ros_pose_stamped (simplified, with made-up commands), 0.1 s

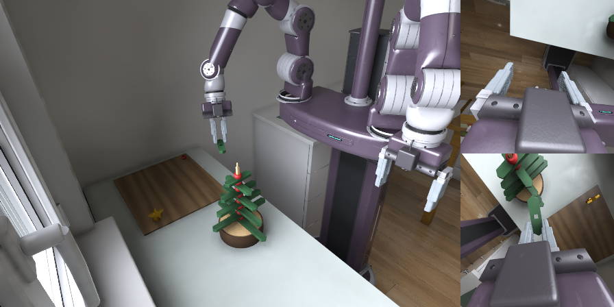R 397 -194 1064, 17 31 -93, 90 -44 2, 21. L 281 347 1117, 0 0 -100, 0 -100 0, 94. Base. Camera 842 544 1529, -47 -71 -52, -81 58 -6
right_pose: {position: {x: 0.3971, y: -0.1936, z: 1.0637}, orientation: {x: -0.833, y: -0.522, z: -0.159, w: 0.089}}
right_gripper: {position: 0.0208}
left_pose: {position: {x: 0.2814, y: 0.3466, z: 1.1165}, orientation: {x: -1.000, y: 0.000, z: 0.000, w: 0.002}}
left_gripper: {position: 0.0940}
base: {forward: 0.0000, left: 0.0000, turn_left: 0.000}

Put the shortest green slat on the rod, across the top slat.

right_pose: {position: {x: 0.3850, y: -0.1568, z: 1.0800}, orientation: {x: -0.785, y: -0.592, z: -0.150, w: 0.109}}
right_gripper: {position: 0.0124}
left_pose: {position: {x: 0.2817, y: 0.3464, z: 1.1165}, orientation: {x: -1.000, y: 0.000, z: -0.001, w: 0.001}}
base: {forward: 0.0001, left: 0.0002, turn_left: 0.000}
